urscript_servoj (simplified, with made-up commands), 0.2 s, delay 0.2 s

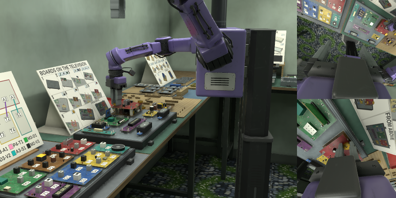R joints 84 44 87 102 -64 -102 38, 495 -161 893, 0 -1 -100, 79 -61 0, 21. L joints 153 41 65 92 10 -139 102, 407 195 1287, 0 0 -100, 0 -100 0, 94. Torso joints 748. Base. Camera 132 1513 1275, 12 -97 -21, -99 -13 1
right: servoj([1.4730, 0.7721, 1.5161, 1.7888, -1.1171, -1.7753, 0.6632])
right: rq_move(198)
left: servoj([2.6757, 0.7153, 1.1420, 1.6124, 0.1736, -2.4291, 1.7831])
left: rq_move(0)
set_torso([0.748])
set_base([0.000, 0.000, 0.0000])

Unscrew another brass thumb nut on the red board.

right: servoj([1.3434, 0.7667, 1.6655, 1.7887, -1.1481, -1.8697, -0.4706])
right: rq_move(254)
left: servoj([2.6741, 0.7219, 1.1431, 1.6198, 0.1676, -2.4259, 1.7821])
set_torso([0.749])
set_base([0.000, 0.000, 0.0004])
